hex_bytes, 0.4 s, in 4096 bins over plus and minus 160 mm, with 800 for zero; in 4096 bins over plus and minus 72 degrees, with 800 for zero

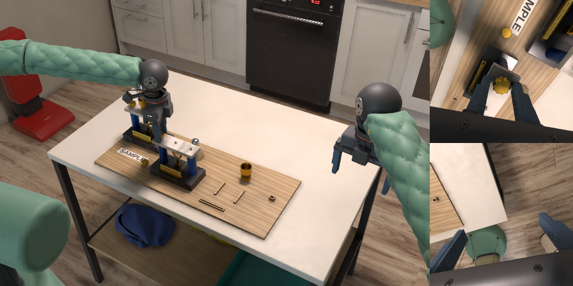R 312 739 742, 0 100 0, 80 0 -60, 110. L -196 859 1077, 0 100 0, 28 0 96, 33. Camera 1013, -2 64 77, 100 3 0

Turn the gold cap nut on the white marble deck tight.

8008018008008008000008057FD8067F87F97CFDB4
